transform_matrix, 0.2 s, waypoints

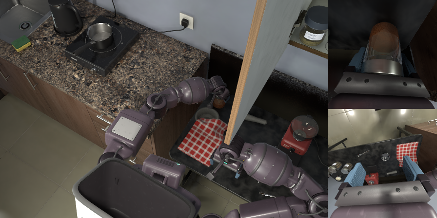R 429 -164 1165, 0 0 -100, 0 100 0, 94. L 933 84 828, 34 -6 -94, 16 99 0, 75. Camera -91 -282 2383, 43 32 -85, 54 -84 -5
right matrix: -1.000 0.000 -0.002 0.429 0.000 1.000 0.000 -0.164 0.002 0.000 -1.000 1.165; gripper: 0.094
left matrix: -0.925 0.165 0.342 0.933 0.155 0.986 -0.056 0.084 -0.346 0.001 -0.938 0.828; gripper: 0.075

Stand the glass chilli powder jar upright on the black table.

right matrix: -1.000 0.000 -0.001 0.429 0.000 1.000 0.000 -0.164 0.001 0.000 -1.000 1.166
left matrix: -0.925 0.164 0.342 0.933 0.155 0.986 -0.054 0.084 -0.346 0.003 -0.938 0.826; gripper: 0.094
